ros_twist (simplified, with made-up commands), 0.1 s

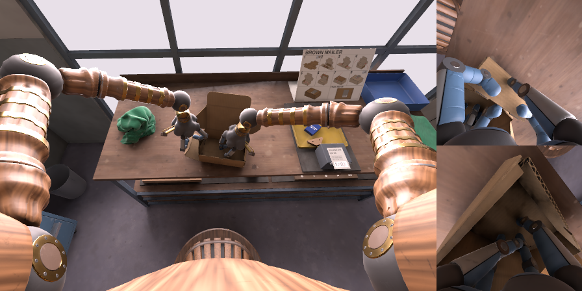R 613 -73 29, 6 25 -97, 18 95 26, 0, tips 0 28 160, 31 5 187, -1 37 190, -33 6 188. L 648 135 75, 1 1 -100, 19 98 1, 23, tips 0 7 182, 34 0 132, 0 -35 133, -34 0 132. Base. Head -2 59. Camera 103 0 909, 52 -2 -86, -3 -100 0

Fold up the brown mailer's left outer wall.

right_twist: {linear: {x: 0.000, y: 0.000, z: 0.000}, angular: {x: 0.00, y: 0.00, z: 0.00}}
right_gripper: {position: 0.000}
right_thumb: {thumb_x: 0.000, thumb_y: 0.000, thumb_z: 0.000}
right_index: {index_x: 0.023, index_y: -0.004, index_z: 0.000}
right_middle: {middle_x: 0.000, middle_y: 0.000, middle_z: 0.000}
right_ring: {ring_x: -0.028, ring_y: -0.007, ring_z: 0.006}
left_twist: {linear: {x: -0.007, y: -0.035, z: 0.036}, angular: {x: 0.26, y: -0.06, z: 0.02}}
left_gripper: {position: 0.007}
left_thumb: {thumb_x: 0.000, thumb_y: -0.016, thumb_z: -0.010}
left_index: {index_x: 0.000, index_y: 0.000, index_z: 0.000}
left_middle: {middle_x: 0.000, middle_y: 0.000, middle_z: 0.000}
left_ring: {ring_x: 0.000, ring_y: 0.000, ring_z: 0.000}
cmd_vel: {linear: {x: 0.000, y: 0.000}, angular: {z: 0.00}}
head: {pan: 0.00, tilt: 0.00}
